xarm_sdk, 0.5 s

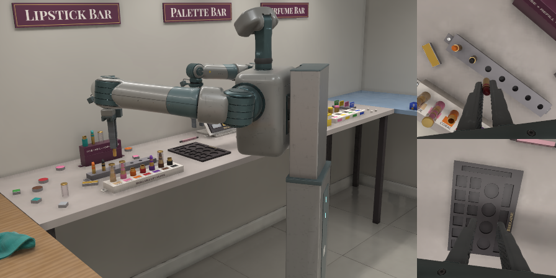R 485 -348 137, 0 0 -100, -43 -90 0, 36. L 696 52 126, 1 0 -100, 33 -94 0, 13. Base. Camera -384 1532 622, 38 -89 -26, -92 -39 -3
right.set_servo_cartesian([484.8, -347.5, 137.2, -179.9, 0.4, -25.6])
right.set_gripper_position(241)
left.set_servo_cartesian([696.2, 52.0, 126.1, 179.9, -0.3, 19.6])
left.set_gripper_position(88)
base.move(0.0, 0.0, 0.0)

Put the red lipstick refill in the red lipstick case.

right.set_servo_cartesian([484.7, -347.1, 137.5, -180.0, 0.3, -25.6])
left.set_servo_cartesian([580.6, 72.9, 143.4, 180.0, 0.0, 19.5])
left.set_gripper_position(0)
base.move(-0.1, -0.2, 0.0)
